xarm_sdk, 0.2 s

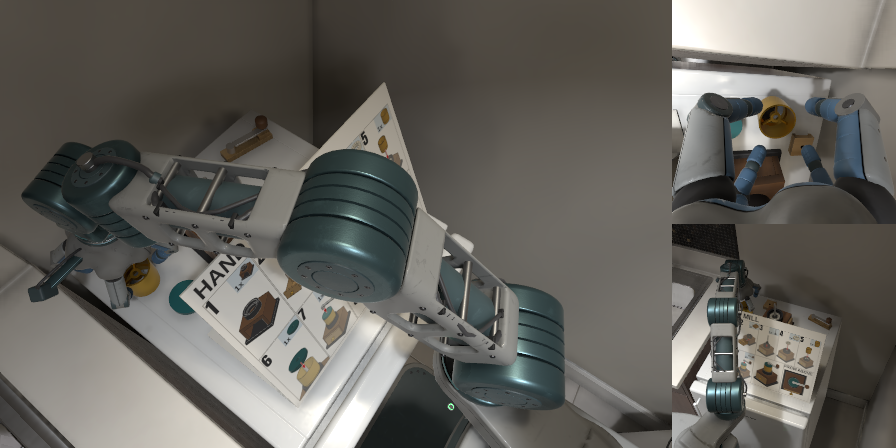R 739 122 91, 27 4 -96, 74 -65 18, 81, tips 0 -50 157, 50 0 157, 0 50 157, -50 0 157. Base. Camera 335 161 696, 25 -42 -87, -82 -57 5
arm.set_servo_cartesian([738.7, 121.9, 91.4, 169.5, -11.9, 50.9])
arm.set_gripper_position(430)
arm.move_thumb(0.0, -50.2, 157.0)
arm.move_index(50.1, 0.0, 157.4)
arm.move_middle(0.0, 50.0, 157.3)
arm.move_ring(-49.9, 0.0, 156.9)
base.move(0.0, 0.0, 0.0)

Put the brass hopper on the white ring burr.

arm.set_servo_cartesian([738.7, 121.8, 88.4, 169.3, -11.9, 50.9])
arm.set_gripper_position(432)
arm.move_thumb(0.0, -50.3, 157.0)
arm.move_index(50.4, 0.0, 157.4)
arm.move_middle(0.0, 50.3, 157.3)
arm.move_ring(-50.2, 0.0, 157.0)
